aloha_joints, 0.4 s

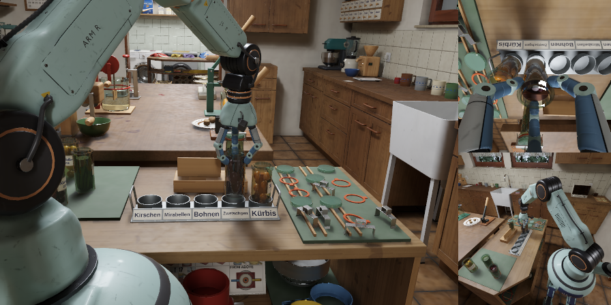R joints 127 46 84 12 52 -104, -374 -488 152, 0 -8 -100, 87 -50 4, 47, tips 0 -29 146, 28 16 146, -29 16 146. Torso joints 268. Base. Camera -261 451 465, -10 -95 -30, -100 9 3
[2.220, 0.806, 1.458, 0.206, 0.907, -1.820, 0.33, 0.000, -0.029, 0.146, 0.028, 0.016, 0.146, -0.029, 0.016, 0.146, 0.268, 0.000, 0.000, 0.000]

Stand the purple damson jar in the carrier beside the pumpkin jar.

[2.212, 0.849, 1.448, 0.206, 0.893, -1.817, 0.23, 0.001, -0.014, 0.141, 0.007, 0.002, 0.136, -0.016, 0.008, 0.142, 0.268, 0.000, 0.000, 0.000]
